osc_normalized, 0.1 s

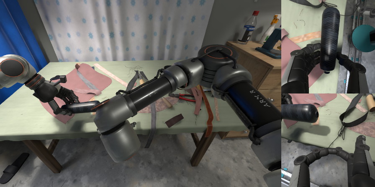R 495 24 52, 76 14 -64, 18 -98 0, 0, tips 0 -7 128, 23 84 143, 0 4 131, -23 89 140. L 600 196 84, -4 -48 -87, -100 8 0, 39, tips 0 29 144, 23 -26 146, 0 -28 147, -23 -25 146. Base. Head -12 38. Camera 135 -18 485, 77 -16 -62, -21 -98 0

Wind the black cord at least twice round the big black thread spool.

[-0.026, 0.007, -0.027, 0.000, 0.000, 0.000, 1.00, 0.000, 0.000, 0.000, 0.000, 0.000, 0.000, 0.000, 0.000, 0.000, 0.000, 0.000, 0.000, 0.000, 0.000, 0.000, 0.000, 0.000, 0.000, 0.62, 0.000, 0.000, 0.000, 0.000, 0.000, 0.000, 0.000, 0.000, 0.000, 0.000, 0.000, 0.000, 0.000, 0.000, 0.000, 0.000, 0.000]
